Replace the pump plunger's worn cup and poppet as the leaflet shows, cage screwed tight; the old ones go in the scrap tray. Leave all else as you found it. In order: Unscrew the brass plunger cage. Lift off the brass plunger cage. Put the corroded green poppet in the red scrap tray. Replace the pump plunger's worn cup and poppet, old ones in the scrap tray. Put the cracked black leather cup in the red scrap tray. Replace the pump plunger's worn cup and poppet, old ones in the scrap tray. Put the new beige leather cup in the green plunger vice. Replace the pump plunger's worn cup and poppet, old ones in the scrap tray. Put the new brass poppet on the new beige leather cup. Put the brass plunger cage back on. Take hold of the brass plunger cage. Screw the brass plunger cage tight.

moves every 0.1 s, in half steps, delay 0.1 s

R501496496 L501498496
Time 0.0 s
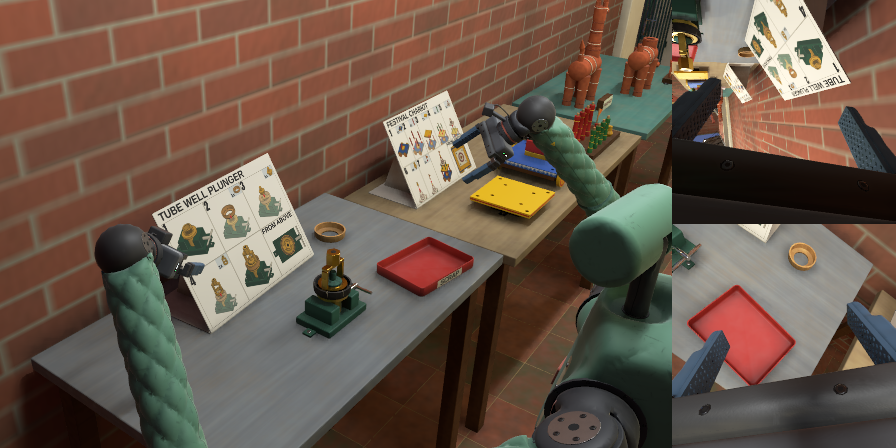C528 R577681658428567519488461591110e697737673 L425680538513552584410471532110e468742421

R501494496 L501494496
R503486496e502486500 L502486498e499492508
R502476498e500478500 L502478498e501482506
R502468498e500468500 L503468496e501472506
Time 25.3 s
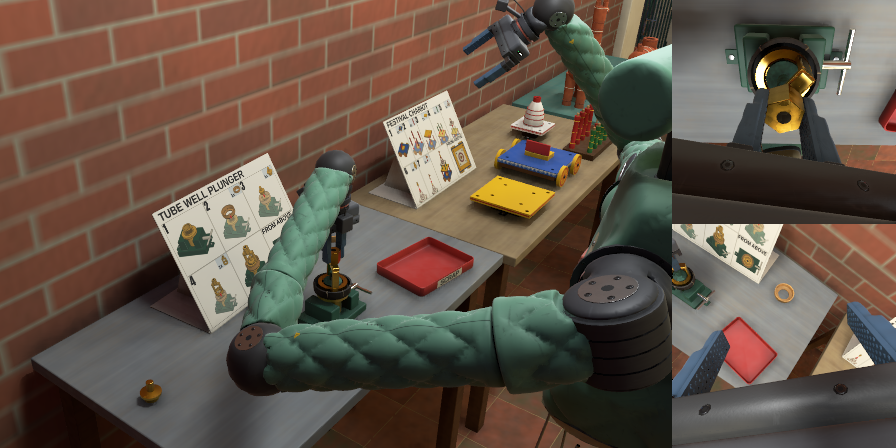C528 R577621658428567519488461591110e697676673 L500716596500600500567500575029e475691476

L501498496500396500500
L501498496500394500500
L501498496500400500500e520536514
L501498496500440500500
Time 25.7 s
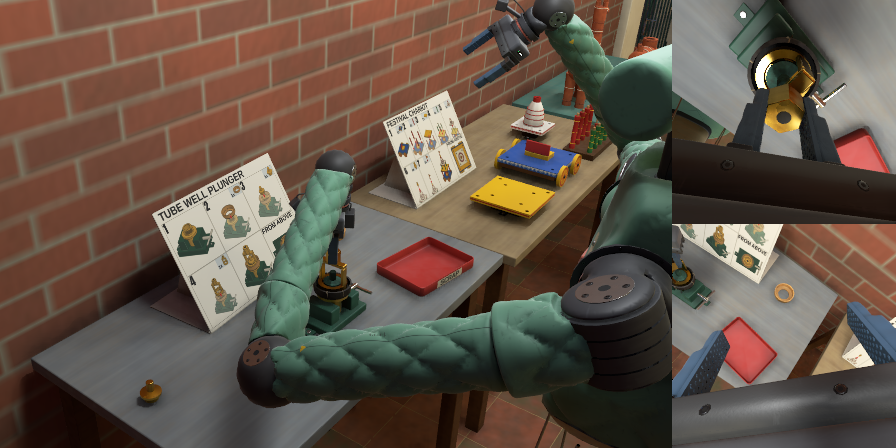C528 R577621658428567519488461591110e697676673 L500716596500600500495500600029e478699477

L501498496500478500500
hold
hold
L501498496500500500516
hold
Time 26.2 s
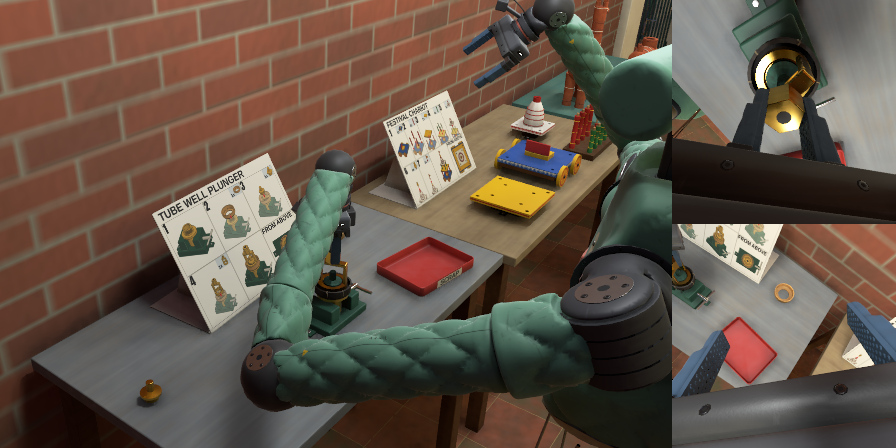C528 R577621658428567519488461591110e697676673 L500715596500600500477500597029e479702478

hold
hold
L502496498500510500500
L502496498500548500500
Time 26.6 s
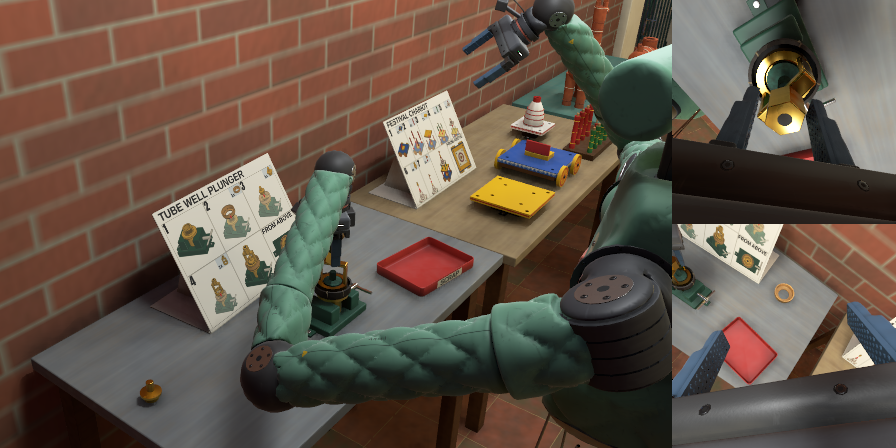C528 R577621658428567519488461591110e697676673 L500716595500600500476500597045e479702478

L502496498500588500500
L501496496500608500500
L501496496502612500500
L501498496500612500500e484460499
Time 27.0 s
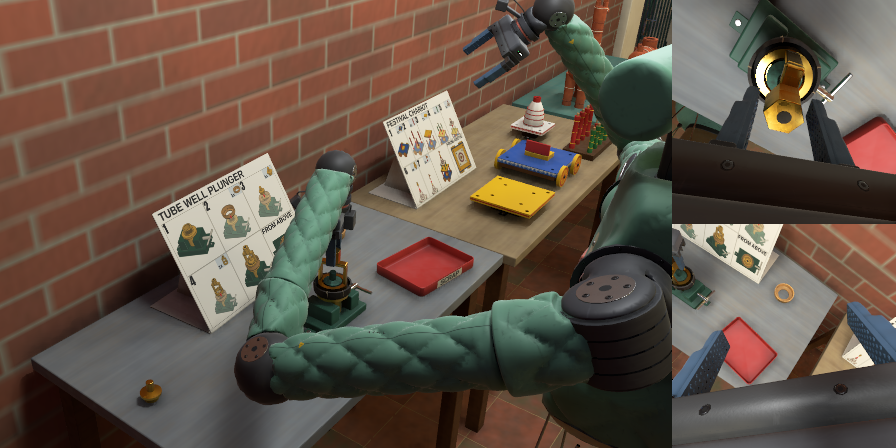C528 R577621658428567519488461591110e697676673 L501716596500600500531500595045e477696477

L500496498500612500500
L500496498500610498500
L500496498500612500500
L500498498500612500500
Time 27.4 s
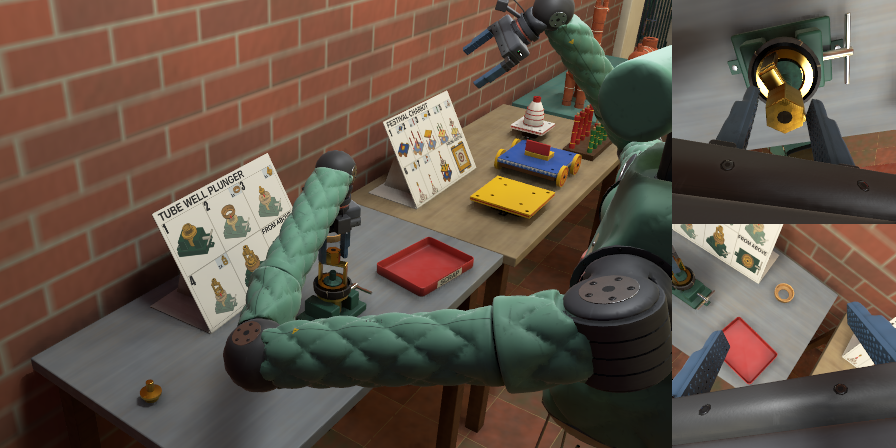C528 R577621658428567519488461591110e697676673 L500716596500600500591500541045e473688475

L501496496500612500500e491464504
L501496496500612500500
L501496496500610500500
L502498498500610500500
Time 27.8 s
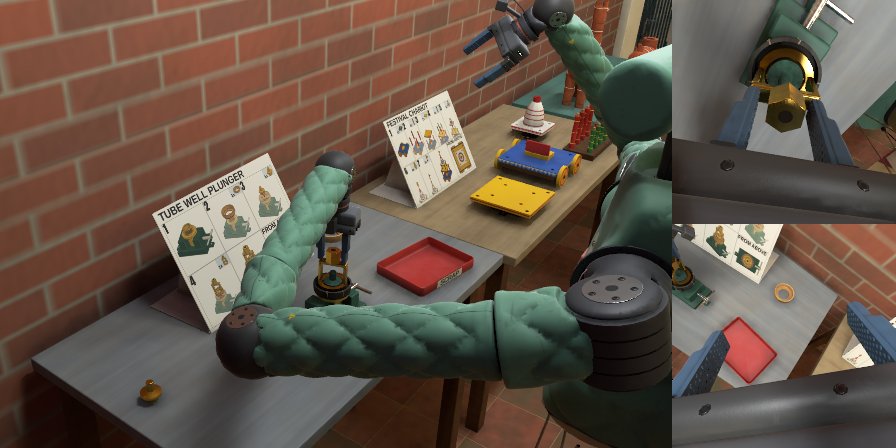C528 R577621658428567519488461591110e697676673 L500716596500600500591500459045e471681474

L502496498500610500500
L502496498500612500500
L500498498500610500500e497474508
L500496498502612500500
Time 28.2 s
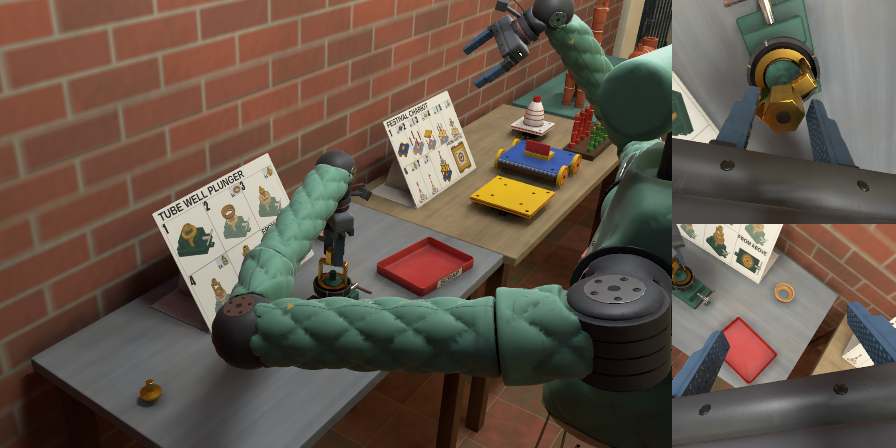C528 R577621658428567519488461591110e697676673 L501716596500600500531500405045e470676474

L501496496502612500500
L501498496500614500500
L501496496500602500500
L502496498500562500500
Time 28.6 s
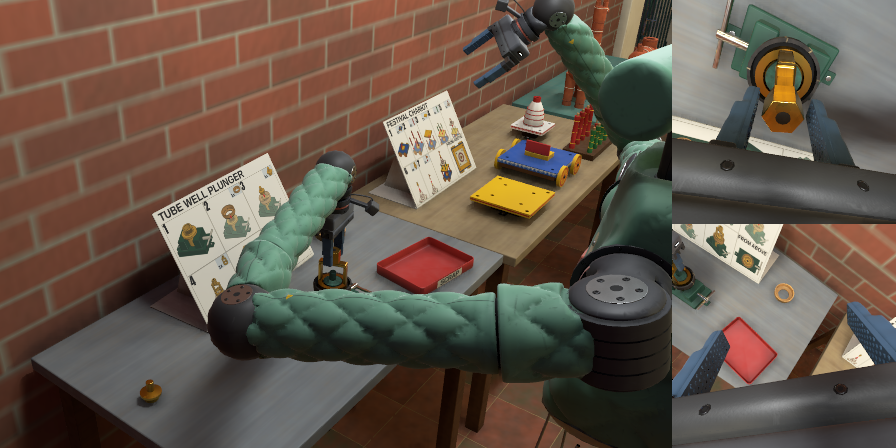C528 R577621658428567519488461591110e697676673 L500716596500600500449500414045e468671474

L500496498500522500500
hold
hold
L503498496500500500460
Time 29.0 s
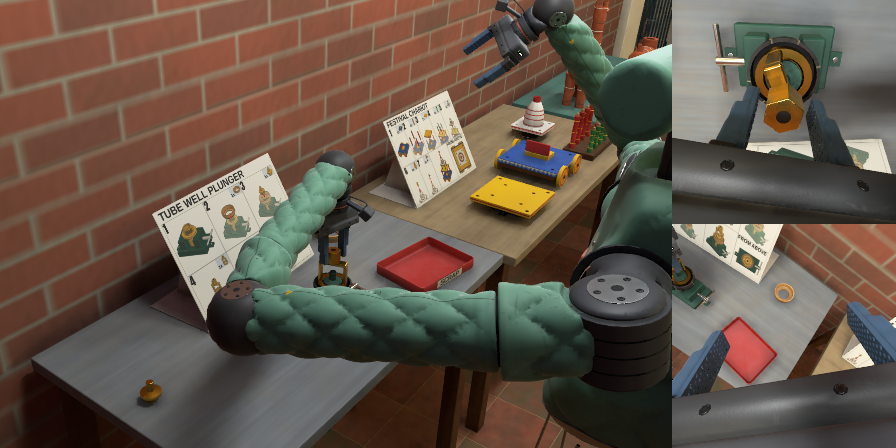C528 R577621658428567519488461591110e697676673 L500716596500600500427500432045e468669474

L503498496500500500460
L500496498500500500460
L500496498502500500470
L500496498502492500500
